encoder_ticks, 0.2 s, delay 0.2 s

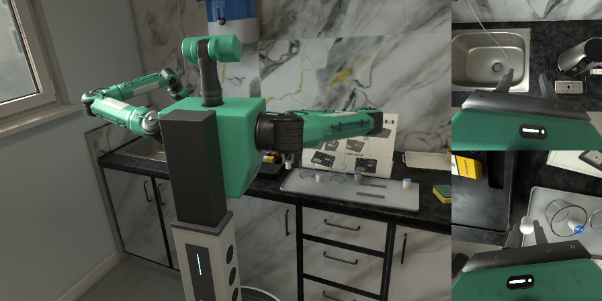R joints 79 39 -93 113 78 -84 59, 509 -135 89, 0 0 -100, 27 -96 0, 29. L joints 134 78 -121 116 81 -68 24, 582 432 344, 59 -1 -81, -22 -96 -15, 56. Torso joints 662. Base. Camera -943 -517 804, 83 40 -39, 40 -91 -10
2952,2490,986,3329,2940,1092,2719,29,3576,2932,666,3371,2971,1274,2324,56,662,0,0,2048

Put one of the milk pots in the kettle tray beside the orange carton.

2980,2384,1011,3130,2979,1078,2751,26,3576,2933,666,3372,2971,1274,2324,56,663,0,0,2048
